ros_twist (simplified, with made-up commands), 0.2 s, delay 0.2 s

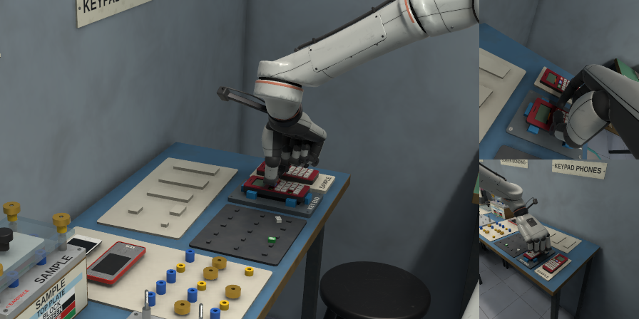R 621 -105 34, 8 1 -100, 4 -100 0, 0, tips 24 52 155, 26 81 157, 9 63 92, -15 60 82, -31 59 74. Base. Camera 41 1292 705, 40 -83 -38, -89 -45 5

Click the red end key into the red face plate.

twist: {linear: {x: -0.002, y: 0.001, z: -0.007}, angular: {x: -0.02, y: 0.19, z: 0.00}}
gripper: {position: 0.000}
thumb: {thumb_x: 0.000, thumb_y: 0.000, thumb_z: 0.000}
index: {index_x: 0.000, index_y: 0.000, index_z: 0.000}
middle: {middle_x: 0.000, middle_y: 0.000, middle_z: 0.000}
ring: {ring_x: 0.000, ring_y: 0.000, ring_z: 0.000}
little: {little_x: 0.000, little_y: 0.000, little_z: 0.000}
cmd_vel: {linear: {x: 0.000, y: 0.000}, angular: {z: 0.00}}
